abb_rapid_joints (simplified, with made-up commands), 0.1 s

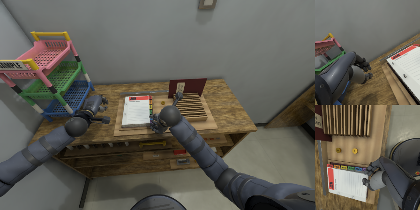R joints 18 10 -35 117 10 -100 165, 506 -38 84, 65 59 -48, -12 -54 -83, 12, tips 15 33 123, 21 59 125, 4 62 125, -12 58 122, -28 60 110. L joints 31 50 -52 110 -8 -42 75, 609 202 107, 55 -15 -82, -83 5 -56, 8, tips 15 -35 124, 21 -58 126, 4 -58 125, -12 -59 122, -28 -61 109. Torso joints 703. Base. Head -8 48. Camera 128 -10 612, 66 -9 -75, -13 -99 0
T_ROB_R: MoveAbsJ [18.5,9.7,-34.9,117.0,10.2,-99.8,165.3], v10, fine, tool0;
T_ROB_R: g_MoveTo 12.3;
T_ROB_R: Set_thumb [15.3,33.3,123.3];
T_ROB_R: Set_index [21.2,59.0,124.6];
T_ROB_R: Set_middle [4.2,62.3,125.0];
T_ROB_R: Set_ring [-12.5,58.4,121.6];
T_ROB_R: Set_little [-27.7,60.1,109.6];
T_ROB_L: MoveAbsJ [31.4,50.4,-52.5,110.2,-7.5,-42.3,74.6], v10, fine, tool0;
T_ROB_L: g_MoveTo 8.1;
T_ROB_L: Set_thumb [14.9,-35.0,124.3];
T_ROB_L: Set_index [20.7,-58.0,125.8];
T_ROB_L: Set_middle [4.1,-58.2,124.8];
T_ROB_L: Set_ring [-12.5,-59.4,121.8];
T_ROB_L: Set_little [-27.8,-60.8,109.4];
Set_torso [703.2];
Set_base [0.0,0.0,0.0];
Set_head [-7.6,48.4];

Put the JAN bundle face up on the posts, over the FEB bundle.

T_ROB_R: MoveAbsJ [18.0,13.7,-32.7,122.8,13.0,-99.7,158.2], v300, fine, tool0;
T_ROB_R: g_MoveTo 2.1;
T_ROB_R: Set_thumb [16.3,41.3,121.3];
T_ROB_R: Set_index [20.3,56.0,123.6];
T_ROB_R: Set_middle [4.2,59.3,124.0];
T_ROB_R: Set_ring [-12.5,59.4,121.6];
T_ROB_R: Set_little [-27.8,61.1,109.7];
T_ROB_L: MoveAbsJ [31.4,50.3,-52.5,110.1,-7.6,-42.2,74.6], v10, fine, tool0;
T_ROB_L: Set_thumb [14.8,-35.4,124.2];
T_ROB_L: Set_index [21.0,-57.1,125.0];
T_ROB_L: Set_middle [4.1,-58.1,125.2];
T_ROB_L: Set_ring [-12.5,-60.0,121.7];
T_ROB_L: Set_little [-27.7,-60.7,109.4];
Set_base [-0.1,0.0,0.0];
Set_head [-7.6,48.3];
